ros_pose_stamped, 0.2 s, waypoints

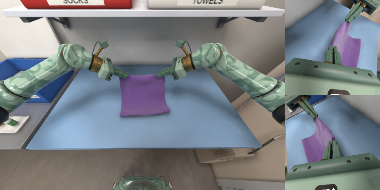R 589 -86 932, 26 75 -61, 95 -33 0, 5. L 583 88 932, 26 -75 -61, -94 -33 1, 4. Base. Head 0 50. Camera 206 0 1230, 64 0 -77, 0 -100 0
right_pose: {position: {x: 0.5887, y: -0.0856, z: 0.9322}, orientation: {x: -0.731, y: -0.520, z: -0.359, w: 0.258}}
right_gripper: {position: 0.0050}
left_pose: {position: {x: 0.5832, y: 0.0879, z: 0.9324}, orientation: {x: 0.733, y: -0.518, z: 0.358, w: 0.256}}
left_gripper: {position: 0.0037}
base: {forward: 0.0000, left: 0.0000, turn_left: 0.000}
head: {pan: -0.001, tilt: 0.873}

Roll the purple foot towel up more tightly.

right_pose: {position: {x: 0.6287, y: -0.0856, z: 0.8822}, orientation: {x: -0.736, y: -0.515, z: -0.361, w: 0.251}}
right_gripper: {position: 0.0000}
left_pose: {position: {x: 0.6332, y: 0.0879, z: 0.8824}, orientation: {x: 0.738, y: -0.515, z: 0.359, w: 0.249}}
left_gripper: {position: 0.0010}
base: {forward: -0.0003, left: 0.0002, turn_left: 0.000}
head: {pan: -0.001, tilt: 0.863}
